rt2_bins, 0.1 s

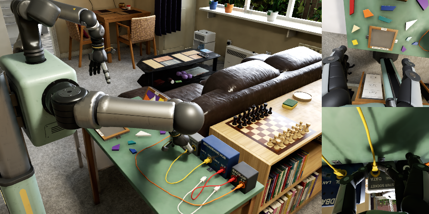R 566 -247 52, 48 2 -88, 1 100 3, 10, tips 0 -16 144, 23 77 145, 0 12 146, -23 78 145. L 414 254 300, 0 0 -100, 0 -100 0, 126, tips 0 76 145, 23 -74 147, 0 -74 147, -23 -74 147. Base. Camera -177 -974 857, 55 68 -49, 78 -63 0

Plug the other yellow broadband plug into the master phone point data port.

0 130 128 128 130 129 128 255 128 128 128 128 128 128 128 128 128 128 128 128 128 128 128 128 128 128 0 128 128 128 128 128 128 128 128 128 128 128 128 128 128 128
